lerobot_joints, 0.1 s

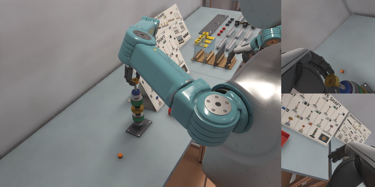R joints 51 86 -59 134 47 -60 59, 404 -338 213, 0 0 -100, 100 0 0, 96, tips 15 -12 123, 21 106 124, 4 106 125. L joints 107 5 -114 57 100 -113 160, 530 161 282, 0 0 -100, 41 -91 0, 26, tips 15 -27 124, 24 -68 125, 6 -68 125. Torso joints 353. Base. Camera -194 554 844, 69 -39 -61, -54 -84 -6
{"right_j1.pos": 50.9, "right_j2.pos": 86.1, "right_j3.pos": -59.3, "right_j4.pos": 134.4, "right_j5.pos": 47.1, "right_j6.pos": -59.7, "right_j7.pos": 58.9, "right_grip.pos": 100, "right_thumb_x.pos": 15.0, "right_thumb_y.pos": -12.0, "right_thumb_z.pos": 123.1, "right_index_x.pos": 21.2, "right_index_y.pos": 105.6, "right_index_z.pos": 124.3, "right_middle_x.pos": 4.1, "right_middle_y.pos": 106.3, "right_middle_z.pos": 125.3, "left_j1.pos": 107.2, "left_j2.pos": 5.2, "left_j3.pos": -113.9, "left_j4.pos": 57.0, "left_j5.pos": 100.4, "left_j6.pos": -113.1, "left_j7.pos": 159.9, "left_grip.pos": 28, "left_thumb_x.pos": 15.4, "left_thumb_y.pos": -26.5, "left_thumb_z.pos": 124.1, "left_index_x.pos": 23.9, "left_index_y.pos": -67.5, "left_index_z.pos": 125.3, "left_middle_x.pos": 6.4, "left_middle_y.pos": -68.4, "left_middle_z.pos": 125.3, "t1.pos": 353.1, "forward.pos": 0.0, "left.pos": 0.0, "turn_left.pos": 0.0}

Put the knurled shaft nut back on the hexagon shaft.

{"right_j1.pos": 50.9, "right_j2.pos": 86.2, "right_j3.pos": -59.3, "right_j4.pos": 134.4, "right_j5.pos": 47.1, "right_j6.pos": -59.6, "right_j7.pos": 58.9, "right_grip.pos": 100, "right_thumb_x.pos": 15.0, "right_thumb_y.pos": -12.0, "right_thumb_z.pos": 123.1, "right_index_x.pos": 21.2, "right_index_y.pos": 105.6, "right_index_z.pos": 124.3, "right_middle_x.pos": 4.0, "right_middle_y.pos": 106.3, "right_middle_z.pos": 125.3, "left_j1.pos": 107.6, "left_j2.pos": 5.4, "left_j3.pos": -114.5, "left_j4.pos": 57.5, "left_j5.pos": 101.0, "left_j6.pos": -112.6, "left_j7.pos": 159.7, "left_grip.pos": 12, "left_thumb_x.pos": 16.4, "left_thumb_y.pos": -40.8, "left_thumb_z.pos": 120.1, "left_index_x.pos": 23.0, "left_index_y.pos": -61.1, "left_index_z.pos": 123.9, "left_middle_x.pos": 6.1, "left_middle_y.pos": -59.9, "left_middle_z.pos": 122.3, "t1.pos": 353.1, "forward.pos": 0.0, "left.pos": 0.0, "turn_left.pos": 0.0}
